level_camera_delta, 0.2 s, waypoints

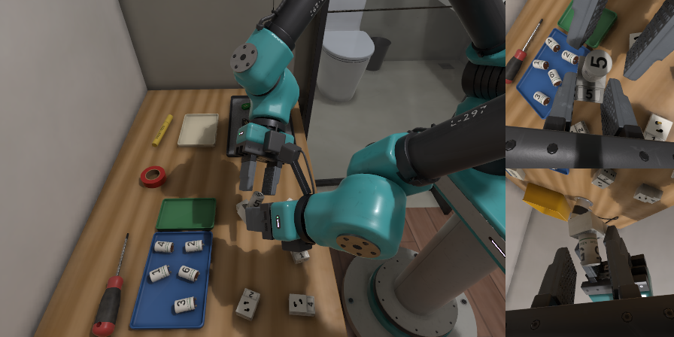R 3 388 322, -17 55 -82, 88 45 12, 35. L 7 411 272, -67 61 42, 74 50 45, 29. Camera 552, -1 73 69, 100 2 0

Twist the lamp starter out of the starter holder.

R498505492500500500500 L500500500500500500471
